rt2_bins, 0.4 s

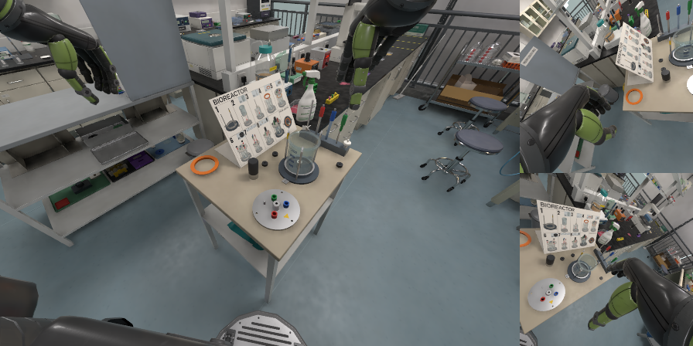R 461 -89 450, 0 0 -100, 100 0 0, 96, tips 15 -12 123, 21 106 124, 4 106 125, -13 107 122, -28 104 102. L 425 386 425, 0 1 -100, -100 0 0, 32, tips 15 -23 124, 21 -71 125, 4 -70 125, -12 -71 121, -27 -72 109. Base. Head 9 46. Camera 102 13 583, 68 11 -72, 16 -99 0

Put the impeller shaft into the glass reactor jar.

0 128 129 128 128 128 128 0 128 128 128 128 128 128 128 128 128 128 128 128 128 128 128 128 129 128 128 128 128 170 128 128 128 128 128 128 128 128 128 128 128 128 128 128 128 144 207 114 128 128
